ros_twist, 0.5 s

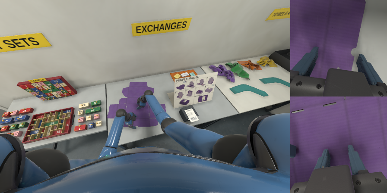R 549 32 19, 3 43 -90, 100 -6 0, 45. L 389 69 19, 3 -35 -94, -100 6 -5, 94. Base. Camera 95 -5 873, 55 -4 -83, -7 -100 0

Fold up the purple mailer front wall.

right_twist: {linear: {x: 0.000, y: 0.000, z: 0.000}, angular: {x: 0.00, y: 0.00, z: 0.00}}
right_gripper: {position: 0.045}
left_twist: {linear: {x: 0.041, y: -0.002, z: -0.001}, angular: {x: 0.00, y: 0.00, z: 0.00}}
left_gripper: {position: 0.094}
cmd_vel: {linear: {x: -0.001, y: 0.000}, angular: {z: 0.000}}
